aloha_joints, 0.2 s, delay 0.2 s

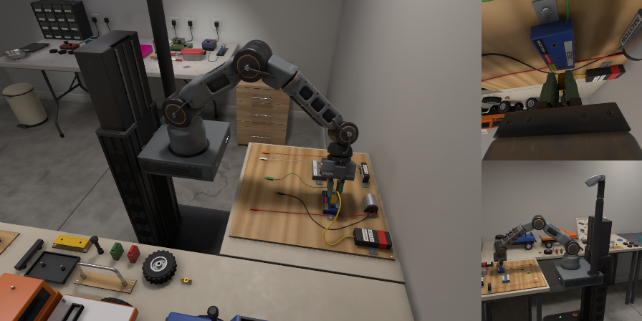R joints 8 47 82 -35 52 103, 593 -166 67, 1 -46 -89, 100 2 0, 15. Torso joints 473. Base. Camera 428 -839 707, -15 76 -63, 98 19 -1
[0.148, 0.814, 1.436, -0.618, 0.906, 1.800, 0.16, 0.473, 0.000, 0.000, 0.000]

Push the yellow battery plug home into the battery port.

[0.149, 0.828, 1.444, -0.643, 0.886, 1.832, 0.00, 0.473, 0.000, 0.000, 0.001]
